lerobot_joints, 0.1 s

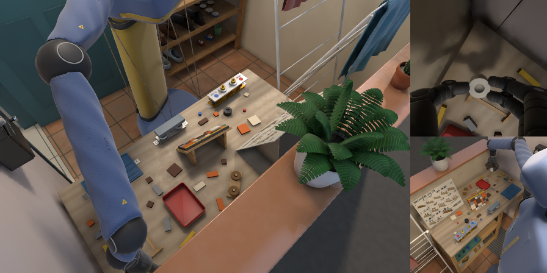R joints 83 76 -122 44 -60 25 -117, 490 -1085 56, -1 0 -100, -100 -4 1, 32, tips 0 -28 158, 15 26 160, -15 26 160. Torso joints 810. Base. Camera 722 -1112 1009, -19 51 -84, 93 36 1
{"j1.pos": 82.5, "j2.pos": 76.5, "j3.pos": -121.7, "j4.pos": 44.2, "j5.pos": -59.8, "j6.pos": 24.8, "j7.pos": -117.2, "grip.pos": 21, "thumb_x.pos": 0.0, "thumb_y.pos": -28.0, "thumb_z.pos": 157.9, "index_x.pos": 15.2, "index_y.pos": 26.1, "index_z.pos": 160.1, "middle_x.pos": -15.2, "middle_y.pos": 26.2, "middle_z.pos": 159.8, "t1.pos": 809.9, "forward.pos": 0.0, "left.pos": 0.0, "turn_left.pos": 0.0}

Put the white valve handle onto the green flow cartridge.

{"j1.pos": 90.2, "j2.pos": 81.6, "j3.pos": -119.3, "j4.pos": 53.9, "j5.pos": -66.6, "j6.pos": 16.2, "j7.pos": -115.0, "grip.pos": 11, "thumb_x.pos": 0.0, "thumb_y.pos": -13.1, "thumb_z.pos": 150.3, "index_x.pos": 15.2, "index_y.pos": 12.0, "index_z.pos": 153.9, "middle_x.pos": -15.2, "middle_y.pos": 12.0, "middle_z.pos": 153.6, "t1.pos": 809.9, "forward.pos": 0.0, "left.pos": 0.0, "turn_left.pos": 0.0}
